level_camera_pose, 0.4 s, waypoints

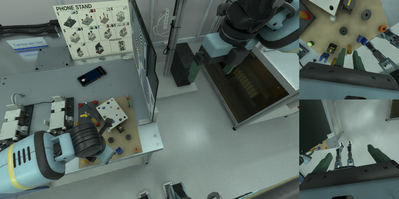R 188 307 267, 0 100 0, 95 0 30, 110. L -155 592 92, 0 100 0, 81 0 -58, 24. Base. Camera 655, 3 87 50, 100 -4 0
R547577317500600500595500530110 L461648273500600500581500442024 B500500500

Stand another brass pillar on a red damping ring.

L462652273500600501581500442009
